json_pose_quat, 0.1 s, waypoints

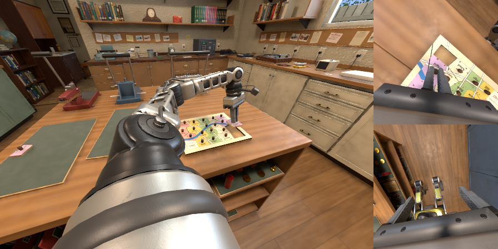R 307 -153 331, 0 0 -100, 0 -100 0, 110. L 448 501 74, 11 -23 -97, -89 -45 0, 10. Base. Head 72 35. Camera 68 84 404, 25 78 -57, 95 -31 0
{"right": {"position": [0.307, -0.153, 0.331], "rotation": [0.000, 1.000, 0.000, -0.001], "gripper": 0.110}, "left": {"position": [0.448, 0.501, 0.074], "rotation": [0.070, 0.843, -0.522, 0.109], "gripper": 0.010}, "base": [0.000, 0.000, 0.000], "head": [1.259, 0.608]}

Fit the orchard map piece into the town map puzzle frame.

{"right": {"position": [0.306, -0.153, 0.331], "rotation": [0.000, 1.000, 0.000, 0.000]}, "left": {"position": [0.447, 0.501, 0.075], "rotation": [0.069, 0.840, -0.526, 0.110], "gripper": 0.000}, "base": [-0.002, 0.000, 0.000], "head": [1.251, 0.611]}
